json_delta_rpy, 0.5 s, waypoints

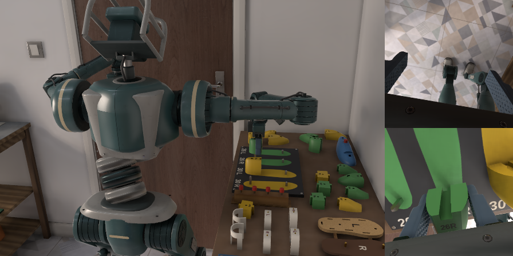R 364 -390 70, 0 1 -100, -100 -1 0, 49. L 491 229 228, 0 0 -100, 0 -100 0, 110. Base. Camera -1069 -447 716, 91 21 -36, 21 -98 -4

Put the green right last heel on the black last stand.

{"right": {"position": {"x": -0.3, "y": -1.8, "z": -22.2}, "rotation": {"roll": -0.2, "pitch": 0.0, "yaw": 1.5}, "grip": 0.33}, "left": {"position": {"x": 0.0, "y": 0.1, "z": 0.0}}, "base": {"forward": 0.0, "left": 0.1, "turn_left": 0.0}}
